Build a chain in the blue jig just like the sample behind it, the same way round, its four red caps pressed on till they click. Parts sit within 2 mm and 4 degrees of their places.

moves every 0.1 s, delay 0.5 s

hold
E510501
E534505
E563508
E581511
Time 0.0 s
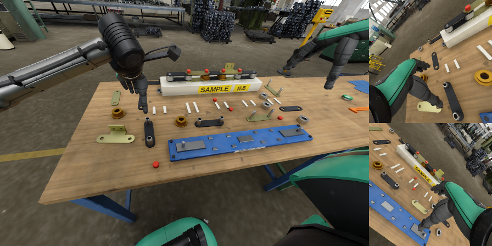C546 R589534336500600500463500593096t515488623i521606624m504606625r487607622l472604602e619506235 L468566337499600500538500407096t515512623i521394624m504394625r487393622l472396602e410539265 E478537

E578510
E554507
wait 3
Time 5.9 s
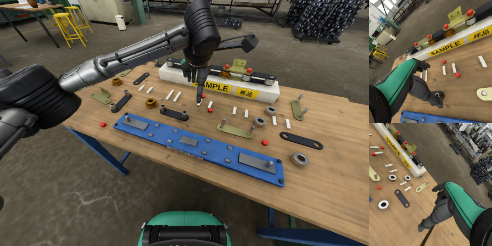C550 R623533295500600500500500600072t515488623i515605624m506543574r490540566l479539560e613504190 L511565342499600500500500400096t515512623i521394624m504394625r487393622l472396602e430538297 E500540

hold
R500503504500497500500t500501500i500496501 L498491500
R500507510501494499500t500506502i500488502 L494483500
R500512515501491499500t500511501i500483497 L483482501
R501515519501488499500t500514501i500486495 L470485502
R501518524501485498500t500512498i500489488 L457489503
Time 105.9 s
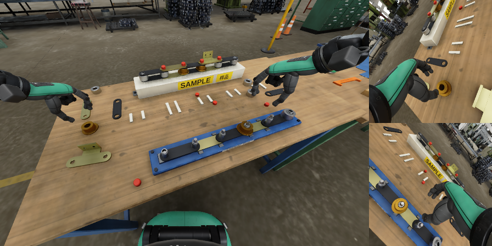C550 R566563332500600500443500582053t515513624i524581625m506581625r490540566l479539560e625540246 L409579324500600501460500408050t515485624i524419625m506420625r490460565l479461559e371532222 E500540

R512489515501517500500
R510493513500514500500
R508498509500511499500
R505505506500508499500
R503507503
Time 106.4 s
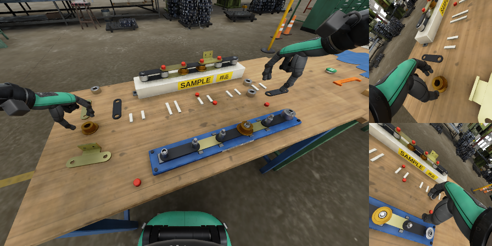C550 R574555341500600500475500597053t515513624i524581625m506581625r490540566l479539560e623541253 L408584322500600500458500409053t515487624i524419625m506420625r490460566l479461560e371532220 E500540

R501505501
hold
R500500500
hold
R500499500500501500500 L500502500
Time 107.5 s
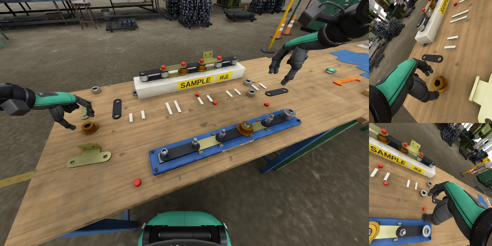C550 R579554347501600500500500600053t515513624i524581625m506581625r490540566l479539560e620542258 L408585322500600500458500409053t515487624i524419625m506420625r490460566l479461560e371532221 E500540

hold
L500500500
hold
Lt500495500i500505500m500505500
L500500500
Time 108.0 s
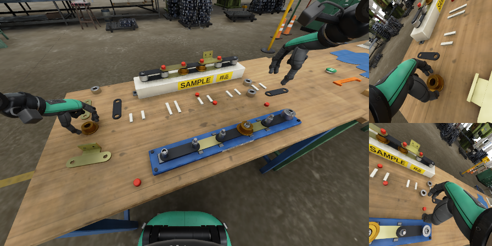C550 R579554347501600500500500600053t515513624i524581625m506581625r490540566l479539560e620542258 L408592322500600499457499410053t515487624i524419625m506420625r490460566l479461560e371532222 E500540

Lt500495500i500505500m500505500
Lt500496500i500505500m500505500
Lt500496500i500505500m500505500
Lt500496500i500505500m500505500
Lt500496500i500505500m500500499
Lt500501500i500501500m500501500
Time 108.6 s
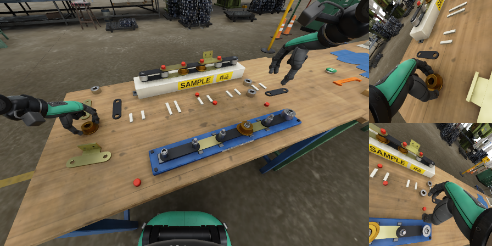C550 R579554347501600500500500600053t515513624i524581625m506581625r490540566l479539560e620542258 L408593322500600499457499410046t515484624i524422625m506423625r490460566l479461560e371532222 E500540

Lt500494499i500502499m500504499l500500499
Lt501489498i499505499m500507499r500500497l500500497
Ll501500497
Lt501489498i499506499m500507498r500500497
Lr500500497l501499497
Lr500500497
Lr500500497
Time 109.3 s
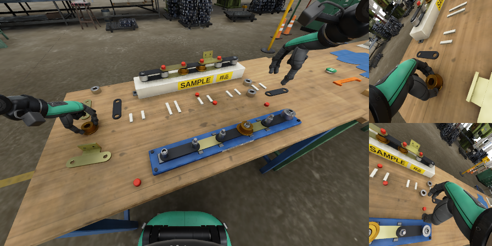C550 R579554347501600500500500600053t515513624i524581625m506581625r490540566l479539560e620542258 L408593322500600499457499410036t515480624i524429625m506428625r490460566l479461559e371532222 E500540

L500497500r500500497l500500498
L500492500
L501485500t500488498r500499498l500500498
L502477499t500486497i499506499m500507498l500499498e499502497
L510474498t501485497i499507499m500508498r499499499
L524478497500501500500t501484496r499499499
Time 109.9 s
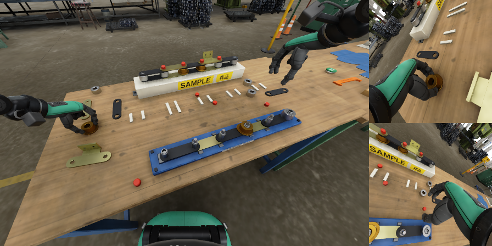C550 R579554347501600500500500600053t515513624i524581625m506581625r490540566l479539560e620542258 L408593322500600499457499410035t515479624i524429625m506429625r491460560l479460555e371532222 E500540

L538484497500503500500m500509497l500499499
L548489496500503500500t501484497r500499499
L554492495500503500500
L557493494500504499500
L557492493500504499500i499508498r500498499
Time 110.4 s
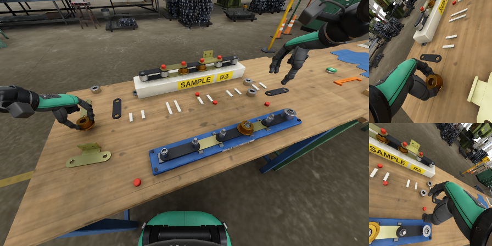C550 R579554347501600500500500600053t515513624i524581625m506581625r490540566l479539560e620542258 L409585322500600499457499410035t515479624i524430625m506429625r490459558l479459552e371532221 E500540

L557492493500504499500
L557492494500503500500e508495542
L557492494500503500500e512494545
L557492494501503500500
L558493493500504499500
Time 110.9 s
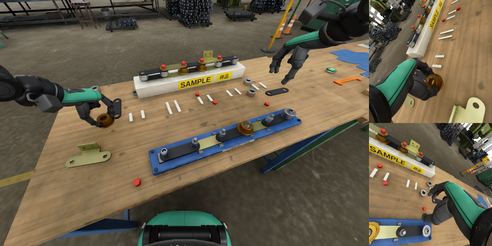C550 R579554347501600500500500600053t515513624i524581625m506581625r490540566l479539560e620542258 L434579319500600499452499412034t515479624i524430626m507429625r490458556l478458551e371532230 E500540

L557492494500504499500
L556492494500504499500e533492548
L557492493501503499500
L557491493501503499500
L557492492500504500500
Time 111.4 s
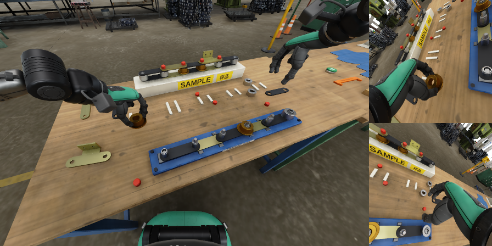C550 R579554347501600500500500600053t515513624i524581625m506581625r490540566l479539560e620542258 L464576316499600499447499415034t515479624i524430625m507429625r490457556l478458551e377531253 E500540

L556492493500504500500e549492536
L556492493500503499500e549490530
L555492493501503499500
L551493493501503499500
L544496494500503499500
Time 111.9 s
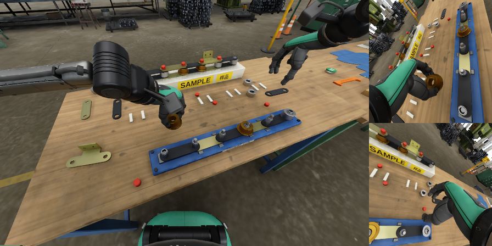C550 R579554347501600500500500600053t515513624i524581625m506581625r490540566l479539560e620542258 L496572313500600500441500419034t515479624i524430625m507429625r490457556l478458551e399527283 E500540

L533501496
L519508498500501500500
L508511499
L502506500
L500500500501500499500
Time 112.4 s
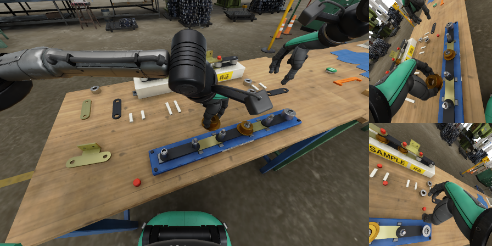C550 R579554347501600500500500600053t515513624i524581625m506581625r490540566l479539560e620542258 L524569309499600500437500423034t515479624i524430625m507429625r490457556l478458551e425524295 E500540

hold
hold
hold
L498502500
L497505499499500501500
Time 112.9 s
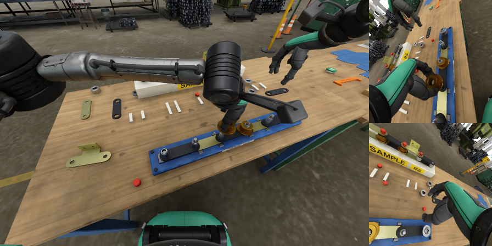C550 R579554347501600500500500600053t515513624i524581625m506581625r490540566l479539560e620542258 L532573308499600500436499424034t515479624i524430625m507429625r490457556l478458551e431526297 E500540

L497506499
L498506500e499500500
L499507500e499500500
L500508500
L500510500
L500512499
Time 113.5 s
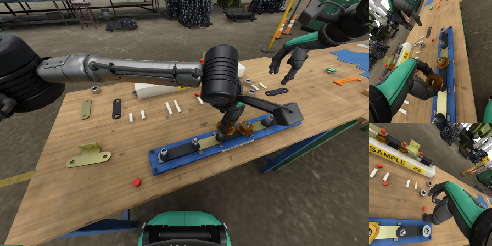C550 R579554347501600500500500600053t515513624i524581625m506581625r490540566l479539560e620542258 L532574308499600500436500424034t515479624i524430625m507429625r490457556l478458551e430526297 E500540

L500514499
L500514499
L500514500
L500512500
L500507500
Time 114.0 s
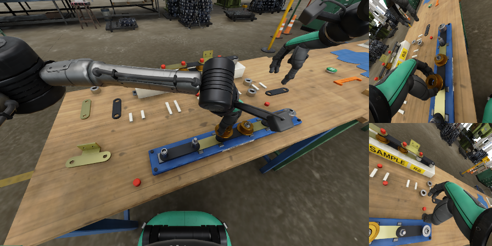C550 R579554347501600500500500600053t515513624i524581625m506581625r490540566l479539560e620542258 L531578308499600500436499424034t515479624i524430625m507429625r490457556l478458551e430528297 E500540

hold
hold
Lt502484496i500506498m499508498
hold
hold
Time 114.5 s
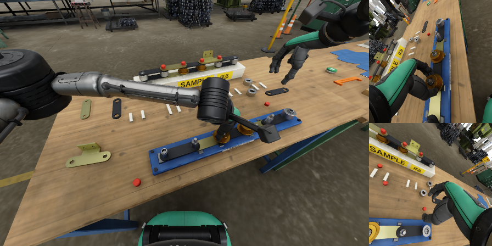C550 R579554347501600500500500600053t515513624i524581625m506581625r490540566l479539560e620542258 L531586308499600500435499424034t515479624i524430625m507429625r490457556l478458551e430532297 E500540

L500500499t501492499i499503500m500504499
Lt500500501i499500500m501500500
Lt500501500i500499500m501499500
Lt500502500i500499500m500499500
Lt500502500i500498500m500498500
Lt500503500i500497500m500497500
Lt500507500i500491500m500492500r500502504l500501503
Lr500501503
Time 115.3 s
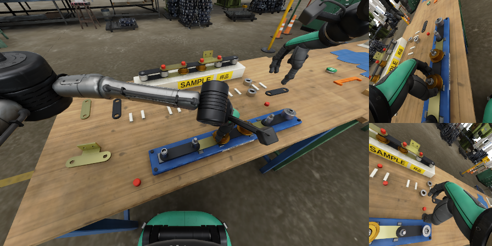C550 R579554347501600500500500600053t515513624i524581625m506581625r490540566l479539560e620542258 L531587308499600500436499424037t515480625i524429625m507428626r490457556l478458551e430532297 E500540

Lt500504500r500502507l501502506
Lt500501500r500501504l500501504
Lr500500504l500500503
Lr500500502l500500502
Lr500500502
Lr500500502
Lr500500502l500500501
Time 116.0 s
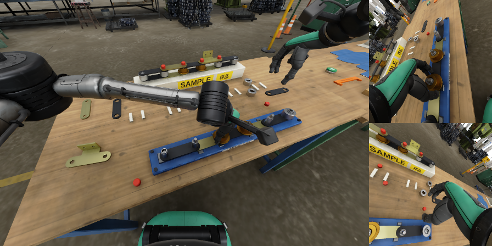C550 R579554347501600500500500600053t515513624i524581625m506581625r490540566l479539560e620542258 L531587308499600500435499424053t515488625i524420625m506419626r490458560l478460554e430532297 E500540

Lr500501501
Lr500501501
R500502503500499500500 L500495500l501500501
R501507509500497500500 L500487500
R502514516500494500500 L497477501l501501501e497486499
R504519523500492500500 L493469502500499500500e494483498
R505524530500490500500 L483469506500497500500e485484495
R505529536500488500500 L469475511500494500500e472488491
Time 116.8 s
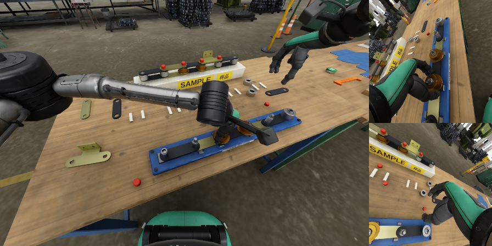C550 R579554347501600500500500600053t515513624i524581625m506581625r490540566l479539560e620542258 L531587308499600500436499424053t515488625i524419625m506419626r490460566l478460559e430532297 E500540

R505532539501488500500 L457482515500492500500
R504534539501488500500 L451486517500491500500
R504532534501489500500 L449487519500491500500
R504530526501491499500 L448487519500490501500e460496478
R503526517501494499500 L448488518499490501500e463496476
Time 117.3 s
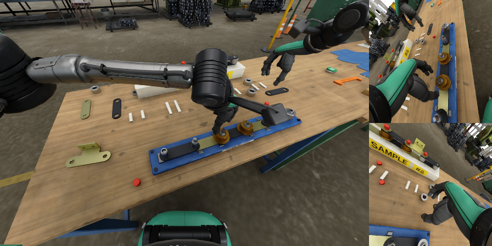C550 R581564359500600499486501599053t515513624i524581625m506581625r490540566l479539560e617546262 L526574310499600500438499422053t515488625i524419625m506419626r490460566l479461560e426526296 E500540

R502521509501497500500 L449487517499490500500e465497474
R501514503 L449487517500491500500
L448487518500491501500
L448487518500490501500
L448488518500490500500
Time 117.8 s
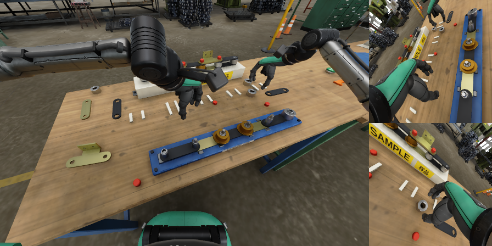C550 R583581376501600499467501594053t515513624i524581625m506581625r490540566l479539560e607551273 L500567319499600500452500412053t515488625i524419625m506419626r490460566l479461560e405524286 E500540

L449488518500490500500
L449488518500490501500e483498476
L449487517500490501500
L448487517500491500500
L449487517500491500500
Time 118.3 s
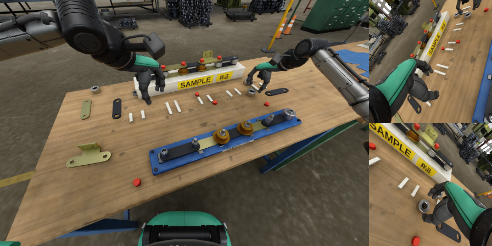C550 R583586377500600500466500594053t515513624i524581625m506581625r490540566l479539560e606553274 L473560329500600500468500405053t515488625i524419625m506419626r490460566l479461560e389524272 E500540

L450488517500490501500
L454490516500491501500
L461493514500493500500
L471499510501494500500
L482507506
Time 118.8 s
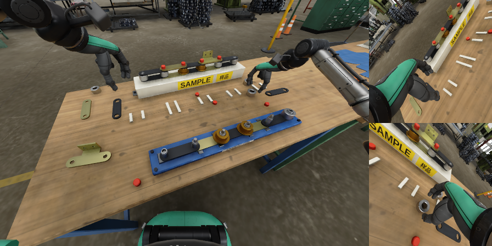C550 R583586377500600500466500594053t515513624i524581625m506581625r490540566l479539560e606553274 L443553339500600499487499401053t515488625i524419625m506419626r490460566l479461560e379525258 E500540

L491510503500498501500
hold
hold
hold
hold
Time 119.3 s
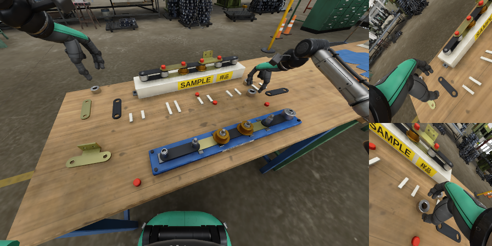C550 R583586377500600500466500594053t515513624i524581625m506581625r490540566l479539560e606553274 L426550345501600500499500400053t515488625i524419625m506419626r490460566l479461560e378526254 E500540

hold
R499508500
R499517500
R499521500
R500518500500500499500
R500511500
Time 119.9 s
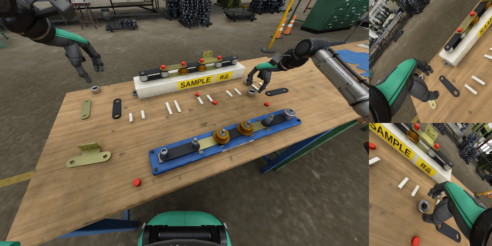C550 R583586377500600500466500594053t515513624i524581625m506581625r490540566l479539560e606553274 L425553346500600499500499400053t515488625i524419625m506419626r490460566l479461560e377527254 E500540

hold
hold
Rt500503500i500497500m500497500
Rt500505500i500495500m500495500
Ri500495500
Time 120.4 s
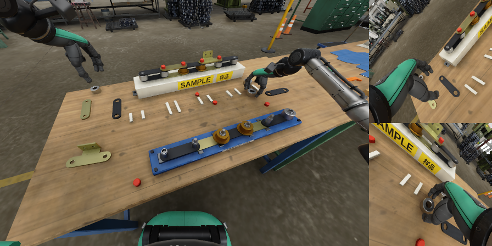C550 R583593377501600500466500594053t515513624i524581625m506581625r490540566l479539560e605556273 L425553346500600499500499400053t515488625i524419625m506419626r490460566l479461560e377527254 E500540

Rt500504500i500495500m500495500
Rt500504500i500495500m500495500
Rt500504500i500495500
Rt500504500i500495500m500495500
Rt500501500i500499500m501500500
Rt501507498i500497499m500497499r500500499l500500499
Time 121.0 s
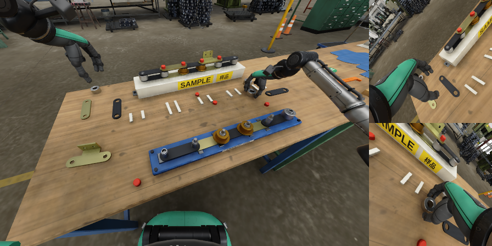C550 R583594377501600500466500594045t515517625i524576625m506576625r490540566l479539560e605556273 L425553346500600499500499400053t515488625i524419625m506419626r490460566l479461560e377527254 E500540

Rt501513497i499495499m500495498r500500497l500500497
Rt501516497i499493499m499493498
Rt501515497i499493499m500493498r500500497
Rt501516497i499492498m500492498r500500497l501501498
Rl501501498
Ri499492498r500500497l501501498
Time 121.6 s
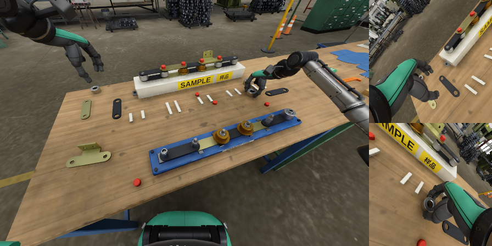C550 R583594377501600500466501594036t515521624i524572625m506572625r490540565l479539558e605556273 L425553346500600499500499400053t515488625i524419625m506419626r490460566l479461560e377527254 E500540

R500498500r500500497l500500498
R500494500
R500489499r500501497l500500498
R499481499
R498475498500499500500e503489502
R491474492500496500500r499501499l500501499
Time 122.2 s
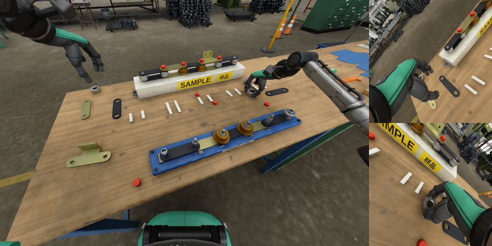C550 R583594377501600500466500594035t515521624i524571625m506571625r490540560l479540555e605556273 L425553346500600499500499400053t515488625i524419625m506419626r490460566l479461560e377527254 E500540

R481477483499493500500
R471485474500489500500
R464491468500486500500r500501499l500501499
R460495465499484500500 L500500499
R458495464499484501500
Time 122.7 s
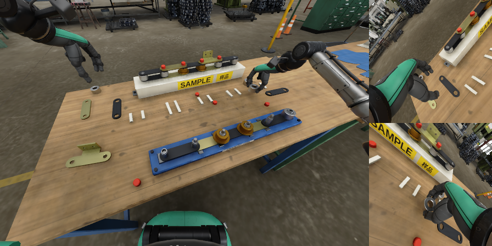C550 R582586377501600500465500594035t515521624i524571625m506571625r491541557l479540552e606554274 L425552346500600499500499400053t515488625i524419625m506419626r490460566l479461560e377527254 E500540

R458496464499484501500
R458496464500484501500
R459496464500484500500
R459496463499484500500e500500499
R458496463499484500500e498500502
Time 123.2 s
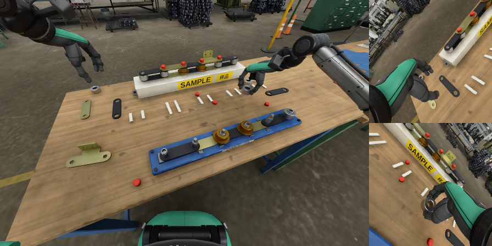C550 R565580362502600500444501583035t515521624i524571625m506571625r490542556l478542551e610553269 L425552346500600499500499400053t515488625i524419625m506419626r490460566l479461560e377527254 E500540

R458495464499484501500
R458496464499484501500
R458496464499484501500
R458496464500484500500
R459495464500484500500
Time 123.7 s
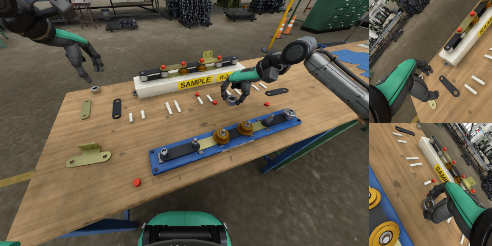C550 R543578343502600500423501564035t515521624i524571625m506571625r490542556l478542551e612555266 L425553346500600499500499400053t515488625i524419625m506419626r490460566l479461560e377527254 E500540

R459495464500484500500
R459495464499484501500
R459495465499484501500
R459496465500484500500
R460495465500484500500
